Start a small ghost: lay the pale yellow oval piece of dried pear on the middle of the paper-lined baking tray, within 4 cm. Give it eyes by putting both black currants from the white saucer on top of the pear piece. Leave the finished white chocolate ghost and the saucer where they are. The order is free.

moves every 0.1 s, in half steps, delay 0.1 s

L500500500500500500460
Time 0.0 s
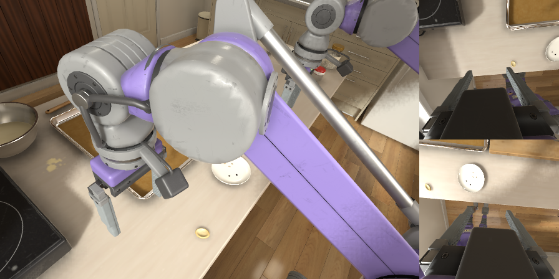C544 R560593376500600500560500580080e646554327 L482593300500600500560500580080e565570265

R506500509 L507504508500498500460
R516500519 L517512521500494500460
R530500538 L533520541500490500460
R544500556 L550530560500486500460
R549500564 L562538575500482500469
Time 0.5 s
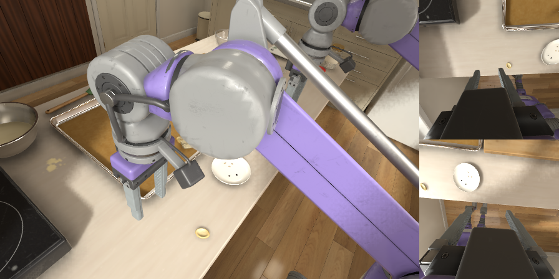C544 R565593382500600500560500580080e647554327 L487597307500600500556500583036e571566264

R549500564 L567540581500480500500
R540500553 L567542583500478500500
R529500540 L569544582500478500500
R518500523 L569544582502480499500
R508500510 L567542583502480499500
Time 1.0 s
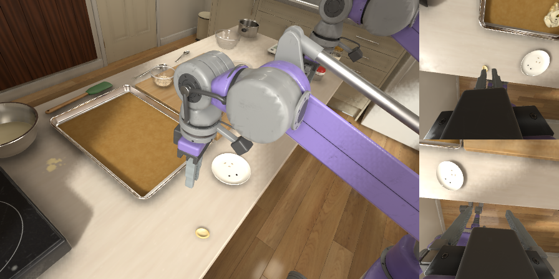C544 R576593397500600500560500580080e648554329 L507610331499600500536500593012e586559266

R501500502 L567544583499480498500
L567548581499480498500
L564554580502478499500
L562558576502478499500
L556562566502480499500
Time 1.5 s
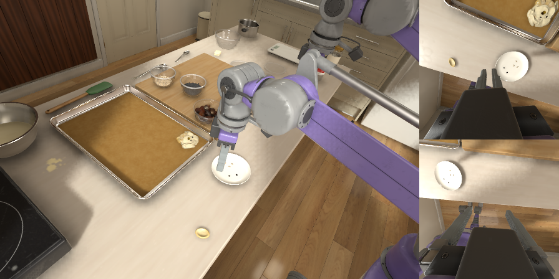C544 R576593397500600500560500580080e648554330 L524622352500600500519500598012e588559270

L542566552500484500500
L526562533500488500500
L511552513
L503532501
L499512498
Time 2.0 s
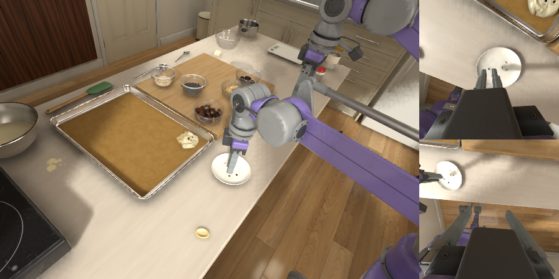C544 R576593397500600500560500580080e648554329 L532639361499600500508500600012e588561275

hold
hold
L500512500
L500526500
L500528500
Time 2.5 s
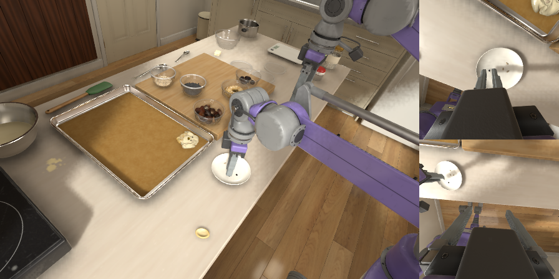C544 R576593397500600500560500580080e648554329 L532641361500600500508500600012e588561275

L500524500
L500516500
L500508500
hold
hold
L500502500499500498494
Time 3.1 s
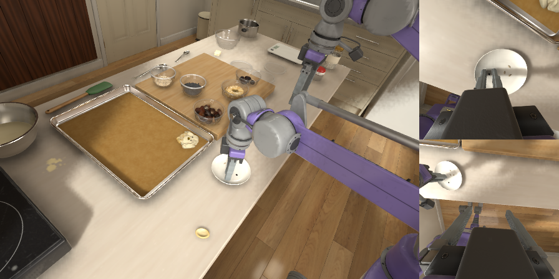C544 R576593397500600500560500580080e648554329 L532645361500600500508500600012e588562276

hold
L500502500500500500500
hold
hold
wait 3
L497486493
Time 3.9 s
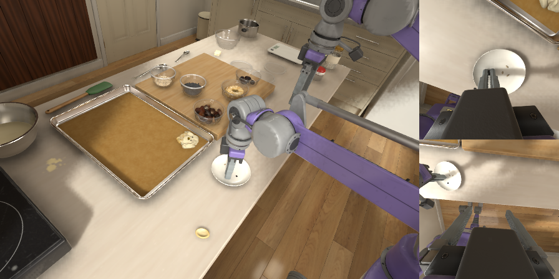C544 R576593397500600500560500580080e648554329 L532645361500600500508500600004e587562276

L492472480
L482468455500502500500
L474474433
L468482420500502500500
L465490417500504500500
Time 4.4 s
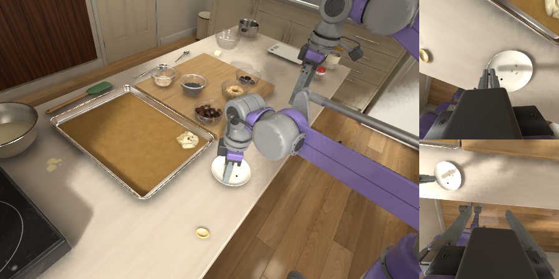C544 R576593397500600500560500580080e648554330 L528639352500600500509500600004e589559270

L465494417500504500500
L468496418
L468500418500502500500
L468504418498504501500
L471512427498504501500
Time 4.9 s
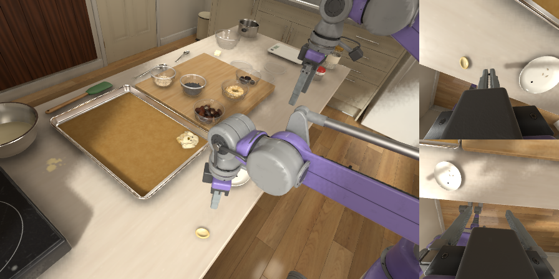C544 R576593397500600500560500580080e648554330 L518638327500600501512499599004e594554258

L476522440
L485526463
L493526483
L499520496
L498510501
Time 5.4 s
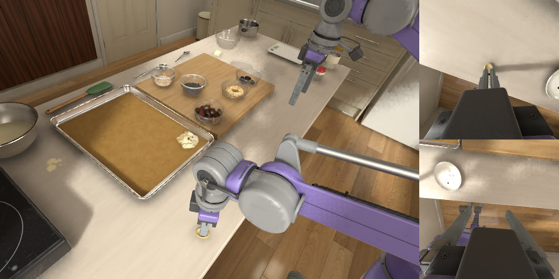C544 R576593397500600500560500580080e648554329 L514644316500600500513500599004e595554257

hold
hold
L500500500
hold
L500500500500500500509
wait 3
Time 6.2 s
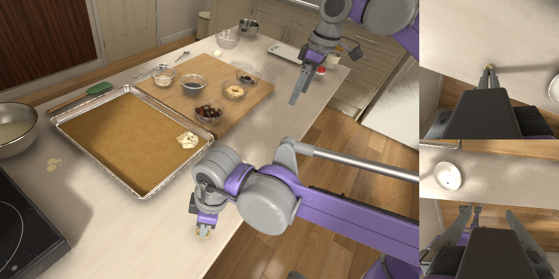C544 R576593397500600500560500580080e648554329 L514645316500600500513500599010e594554257

hold
hold
L503480503
L506458510500502500500
L520448539500512500500
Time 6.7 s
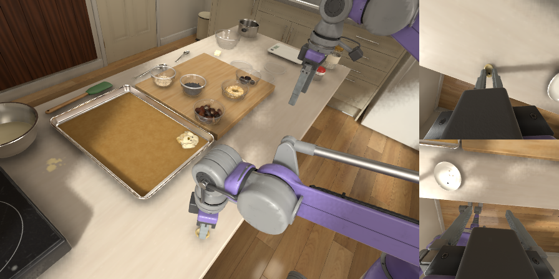C544 R576593397500600500560500580080e648554329 L514641316500600500514500599013e595553256

L536446570500524500500
L548460593500534500500
L553480606500538500500
L557496611500538500500
L556506609502538499500
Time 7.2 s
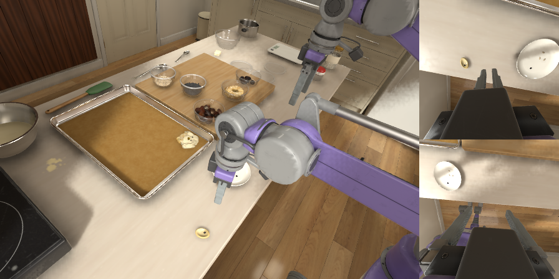C544 R576593397500600500560500580080e648554329 L524631336500600500537500593013e594555261

L550516600502536499500
L545526586502530499500
L534532564502520499500
L521528541500510500500
L510516520500504500500
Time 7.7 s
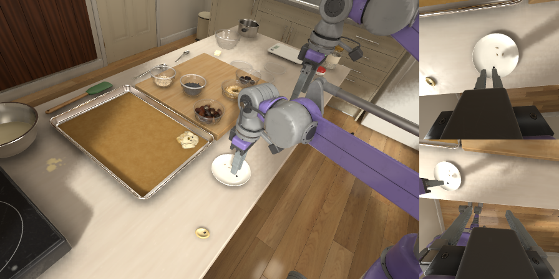C544 R576593397500600500560500580080e648554329 L537637361500600500562500578013e590560273

hold
L500500500
hold
L500502500500502500500
L500514496500508500500
L500524494500512500500
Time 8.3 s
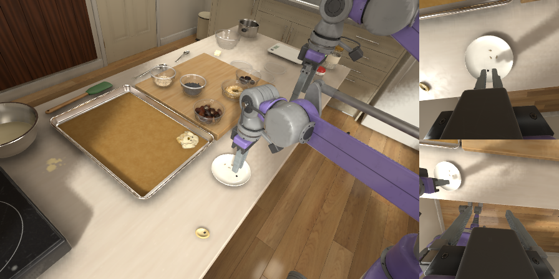C544 R576593397500600500560500580080e648554329 L538639364500600500565500576013e590561275

L500526494500510500500
L500524496500508500500
L499518498
L500508500
hold
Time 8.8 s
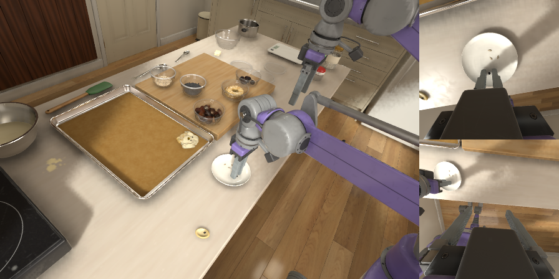C544 R576593397500600500560500580080e648554329 L538645362500600500570500571013e590561275

L500502500
hold
hold
L500500500500500500494
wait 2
L500500500500500500497
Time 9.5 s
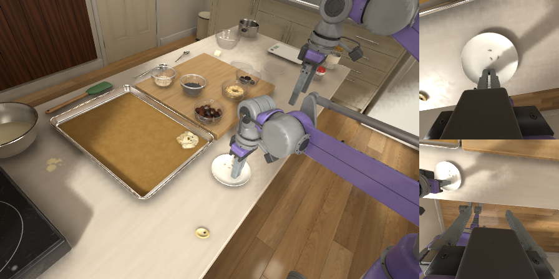C544 R576593397500600500560500580080e648554329 L538645362500600500570500571005e590561275

hold
hold
L500500500500500500503
hold
hold
hold
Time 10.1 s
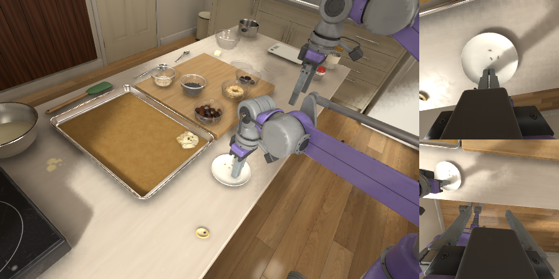C544 R576593397500600500560500580080e648554329 L538645362500600500570500571003e590561275

hold
L494484491500498500500
L487470477500492500500
L473470453500482500500
L460476432500472500500
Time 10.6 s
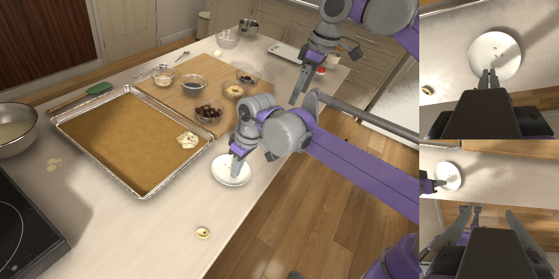C544 R576593397500600500560500580080e648554329 L536641359500600500567500574004e590560273

L454484421500466500500
L452490418500464500500
L452494418500466500500
L452496418500466500500
L451500418498466501500
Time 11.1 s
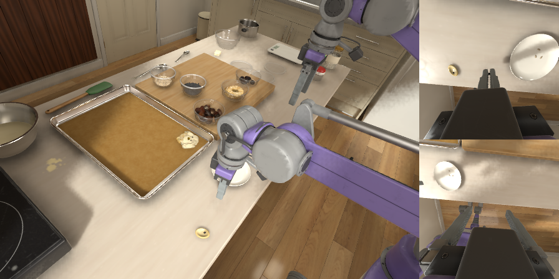C544 R576593397500600500560500580080e648554330 L523638337500600501540499592004e593556263

L451504418498466501500
L456512427500470500500
L464518437500476500500
L478524459
L489528483498496501500
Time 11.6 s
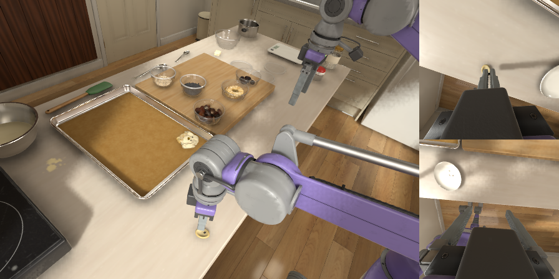C544 R576592397500600500560500580080e648554330 L512641317500600501514499599004e594554258

L496520495
L499510498
L500504500
hold
hold
L500500500500500500508
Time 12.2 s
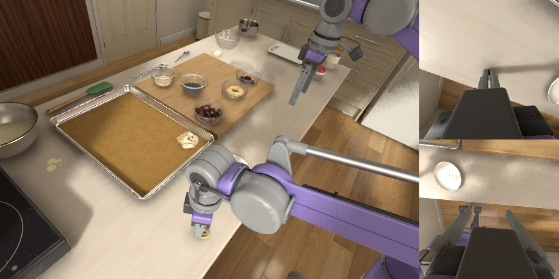C544 R576593397500600500560500580080e648554329 L511644316500600500513500599004e593554258

hold
hold
hold
hold
hold
L500490500500500506525
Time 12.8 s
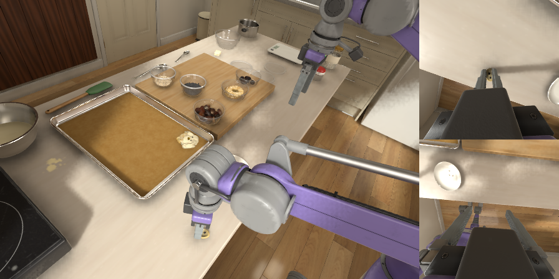C544 R576593397500600500560500580080e648554329 L511644316500600500513500599012e593554258

L501482502501500514500
L503482501504500533500
L504484499507500551500
L504486499508500557500
L504486500508502559500
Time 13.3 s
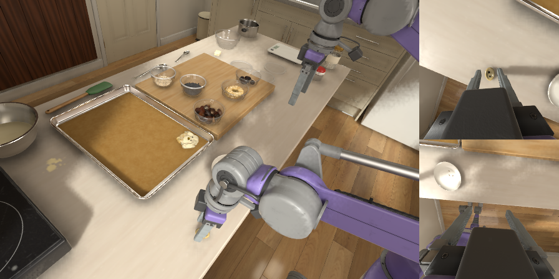C544 R576593397500600500560500580080e648554330 L511640316471596503513500599037e607550248

L503486501508502559500
L503488501509500555500
L503492501507500534500
hold
hold
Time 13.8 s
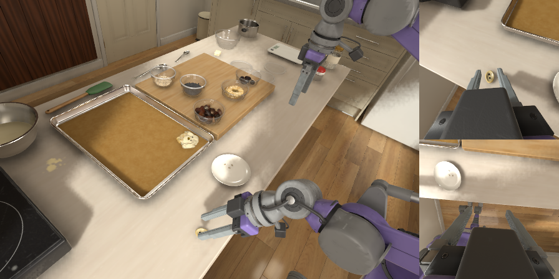C544 R576592397500600500560500580080e648554329 L512637316434574510514500599037e615550238

hold
L500514500498512501500
L500526500498524501500
L500530500500522500500
L500528500500514500500
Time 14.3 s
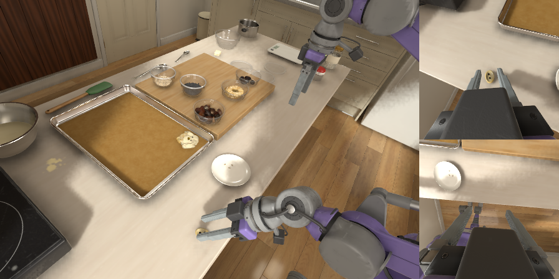C544 R576593397500600500560500580080e648554329 L512641316435574516524500597037e615550238

L500520500500508500500
L500510500
hold
hold
hold
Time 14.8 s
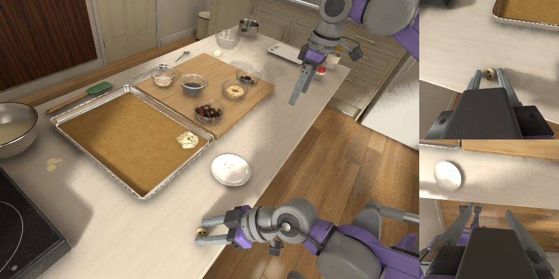C544 R576592397500600500560500580080e648554329 L512645316436574520530500596037e615550239

L498500501499500498497
L498500501500500500496
hold
L500500500500500500497
hold
L500500500500498500497
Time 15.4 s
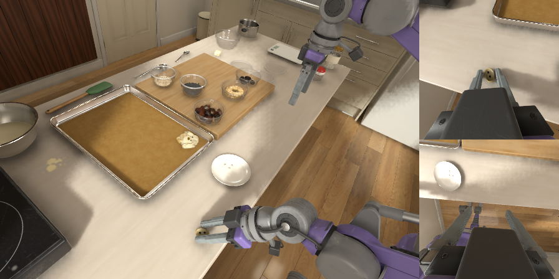C544 R576593397500600500560500580080e648554329 L512645316436574520530500596030e615550239

hold
L500500500500500500497
hold
L500500500500500500497
hold
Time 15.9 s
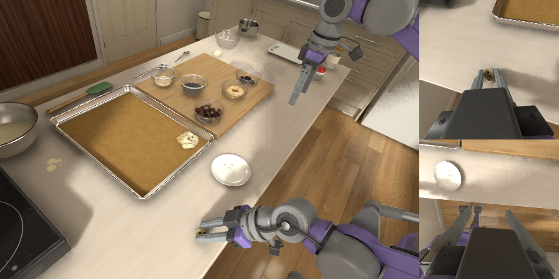C544 R576593397500600500560500580080e648554329 L512645316436574519529500596024e615550239

hold
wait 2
L499482503500502500500
L494462511500504500500
L476454537500508500500
L455454565500512500500
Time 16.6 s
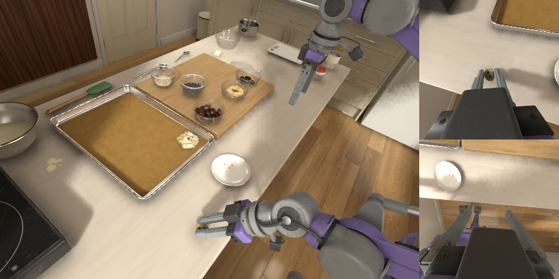C544 R576592397500600500560500580080e648554329 L511639318436574521531500595024e616550238

L439468586500514500500
L431482598500516500500
L430490601500518500500
L432496600501518502500
L432496600501518502500
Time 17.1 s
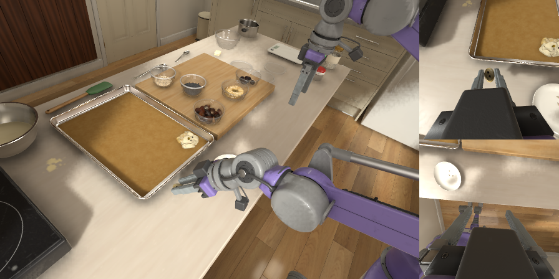C544 R576593397500600500560500580080e648554329 L491633346441575530546501589024e597553257

L432496600500516500500
L432498600502516499500
L432498600503518501500
L430500601501518502500
L431502598500516500500
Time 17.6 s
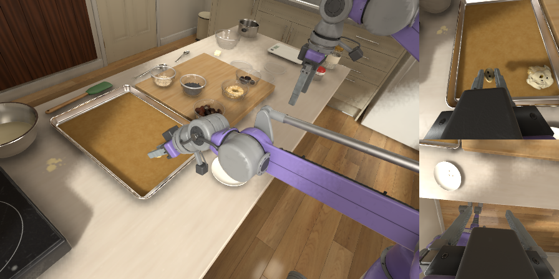C544 R576592397500600500560500580080e648554329 L472632374446575539560501580024e578567277

L433508597502516499500
L437516591503516501500
L449530572501514502500
L464540551501510502500
L481538527
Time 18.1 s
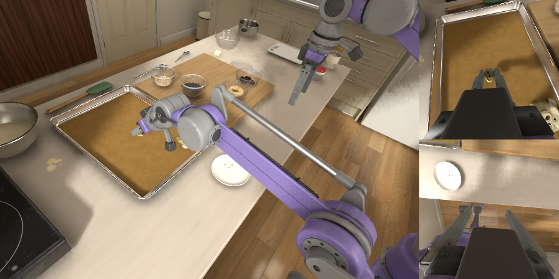C544 R576593397500600500560500580080e648554329 L457639395452575546570500572024e561596294

L491532510
L499520503
L500510500
L500504500
hold
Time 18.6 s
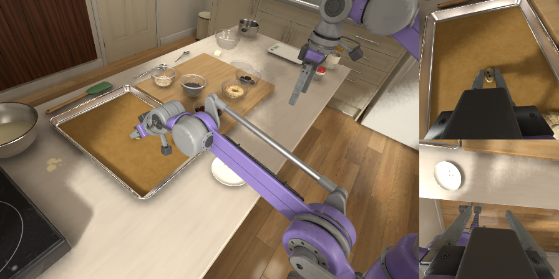C544 R576593397500600500560500580080e648554329 L456644397452574547570500571024e560598295

hold
L500500500500500500512
hold
hold
hold
L502490499
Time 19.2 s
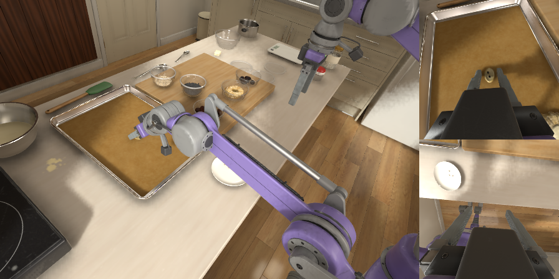C544 R576593397500600500560500580080e648554329 L456644397452574547570500571036e560598295

L502474499503500501500
L507450495503500503540
L512428487505500507540
L519416482507500506540
L522416479503500503533
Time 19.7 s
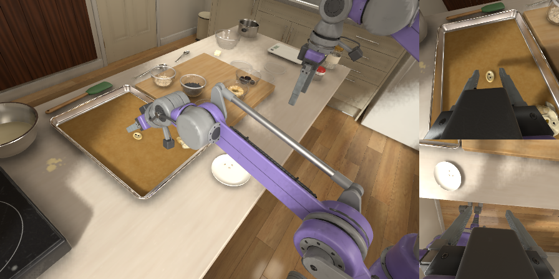C544 R576593397500600500560500580080e648554329 L459629394450571549570500571061e564588291

L520430479
L516448485
L510468492
L505488496
hold
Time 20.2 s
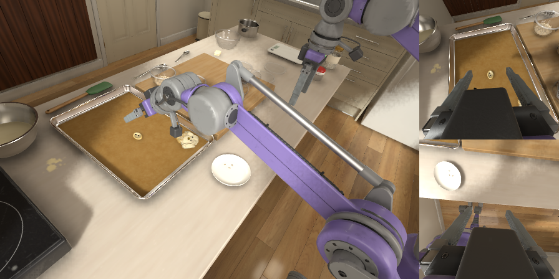C544 R576593397500600500560500580080e648554329 L462616391449571549570500571080e567582288

hold
hold
hold
hold
hold
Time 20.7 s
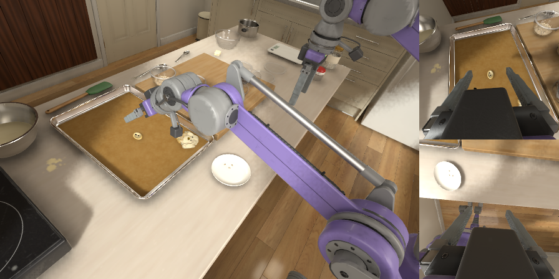C544 R576593397500600500560500580080e648554329 L462617391449571549570500571080e567582288

hold
hold
hold
hold
hold
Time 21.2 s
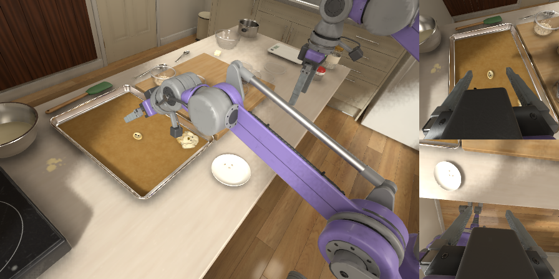C544 R576593397500600500560500580080e648554329 L462617391449571549570500571080e567582288

done
